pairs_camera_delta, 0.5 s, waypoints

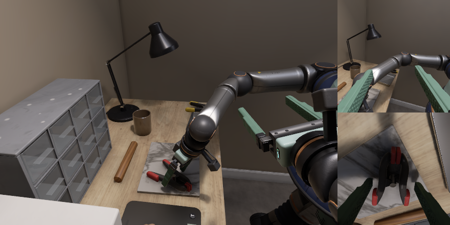R 19 203 729, -30 71 64, -67 33 -67, 80. L 185 -8 422, -5 -43 90, 97 -25 -7, 80. Camera 579, -2 -87 -49

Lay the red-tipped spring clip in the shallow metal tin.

R: position x=+1 y=+11 z=+6 rotation rx=+0.0 ry=-0.1 rz=-0.1 | L: position x=+0 y=+0 z=+0
